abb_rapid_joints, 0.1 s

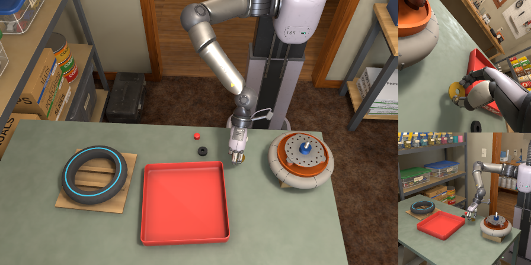R joints 110 51 48 103 -125 -49 84, 556 -205 60, 0 1 -100, 98 -22 0, 28, tips 13 20 104, 19 59 105, 5 62 105, -8 36 47. Torso joints 830. Base. Camera 1129 -301 984, -58 -3 -81, -5 100 0
MoveAbsJ [110.3,50.8,47.5,103.4,-125.4,-49.0,84.2], vmax, fine, tool0;
g_MoveTo 28.1;
Set_thumb [12.7,19.9,104.0];
Set_index [19.3,59.4,104.7];
Set_middle [5.0,61.7,105.1];
Set_ring [-8.3,35.7,47.2];
Set_torso [830.3];
Set_base [0.0,0.0,0.0];

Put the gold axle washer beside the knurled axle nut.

MoveAbsJ [112.2,58.1,47.7,105.9,-125.6,-65.2,99.4], vmax, fine, tool0;
g_MoveTo 13.3;
Set_thumb [13.7,31.9,101.0];
Set_index [18.7,55.4,103.9];
Set_middle [5.0,54.9,103.0];
Set_ring [-8.3,35.8,47.1];
